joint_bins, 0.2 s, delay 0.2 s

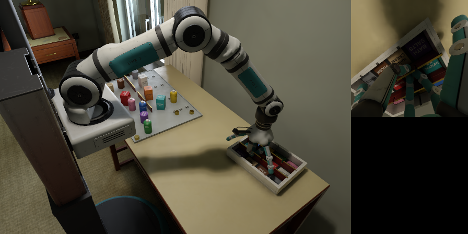R joints 28 58 80 -2 44 -30, 599 -288 45, -4 0 -100, 100 6 -4, 8, tips 0 -8 146, 110 -36 130, 7 12 146, -7 12 146, -109 -36 131. Torso joints 773. Base. Camera -45 -661 799, 43 64 -64, 83 -55 0

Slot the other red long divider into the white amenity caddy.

126 116 137 128 131 125 35 128 123 128 129 128 127 130 131 128 127 130 128 128 128 128 128 128 128 128
